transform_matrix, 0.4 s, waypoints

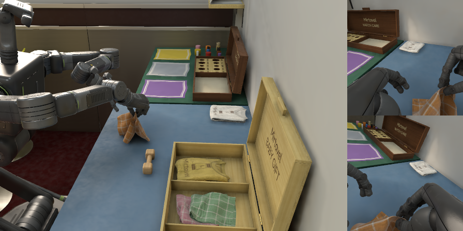R 536 15 919, -14 34 -93, 80 59 9, 0, tips 17 35 125, 23 49 125, 7 47 125, -10 43 56, -22 42 51. L 464 85 917, 43 -38 -82, -74 -67 -8, 52, tips 15 -13 125, 24 -80 125, 6 -80 125, -10 -40 66, -21 -39 59. Base. Camera 796 -1199 1561, -8 88 -47, 100 8 -1
right matrix: -0.576 0.805 -0.142 0.536 0.734 0.586 0.344 0.015 0.360 0.094 -0.928 0.919; gripper: 0.000; thumb: 0.017 0.035 0.125; index: 0.023 0.049 0.125; middle: 0.007 0.047 0.125; ring: -0.010 0.043 0.056; little: -0.022 0.042 0.051
left matrix: 0.514 -0.741 0.432 0.464 -0.642 -0.667 -0.379 0.085 0.568 -0.082 -0.819 0.917; gripper: 0.052; thumb: 0.015 -0.013 0.125; index: 0.024 -0.080 0.125; middle: 0.006 -0.080 0.125; ring: -0.010 -0.040 0.066; little: -0.021 -0.039 0.059
base: 0.000 0.000 0.000

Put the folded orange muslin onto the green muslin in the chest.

right matrix: -0.577 0.804 -0.142 0.536 0.732 0.587 0.345 0.014 0.361 0.095 -0.928 0.919; thumb: 0.017 0.053 0.118; index: 0.021 0.039 0.121; middle: 0.005 0.039 0.121; little: -0.021 0.041 0.051
left matrix: 0.623 -0.571 0.534 0.446 -0.473 -0.819 -0.323 0.060 0.622 -0.051 -0.781 0.915; thumb: 0.015 -0.013 0.124
